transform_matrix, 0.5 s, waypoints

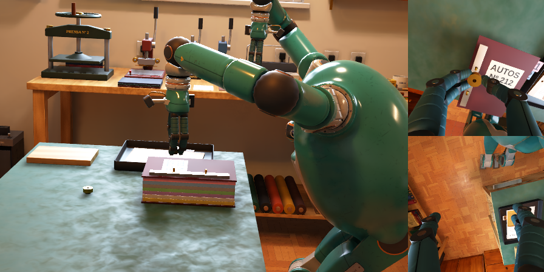R 308 -226 280, 0 0 -100, 0 100 0, 126, tips 0 -75 146, 12 74 147, -12 74 147. L 425 378 145, 1 0 -100, 46 -89 0, 14, tips 0 16 144, 12 -16 146, -12 -15 146. Base. Camera 79 1731 538, 19 -95 -25, -98 -21 5
right matrix: -1.000 -0.001 0.002 0.308 -0.001 1.000 0.002 -0.226 -0.002 0.002 -1.000 0.280; gripper: 0.126; thumb: 0.000 -0.075 0.146; index: 0.012 0.074 0.147; middle: -0.012 0.074 0.147
left matrix: 0.886 0.464 0.007 0.425 0.464 -0.886 0.002 0.378 0.007 0.002 -1.000 0.145; gripper: 0.014; thumb: 0.000 0.016 0.144; index: 0.012 -0.016 0.146; middle: -0.012 -0.015 0.146
base: 0.000 0.000 0.000

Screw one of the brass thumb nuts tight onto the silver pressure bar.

right matrix: -1.000 -0.001 0.002 0.309 -0.001 1.000 0.002 -0.226 -0.002 0.002 -1.000 0.280
left matrix: 0.809 0.587 0.007 0.426 0.587 -0.810 0.003 0.377 0.008 0.002 -1.000 0.123; gripper: 0.000; thumb: 0.000 0.000 0.137; index: 0.012 -0.001 0.140; middle: -0.012 0.000 0.140
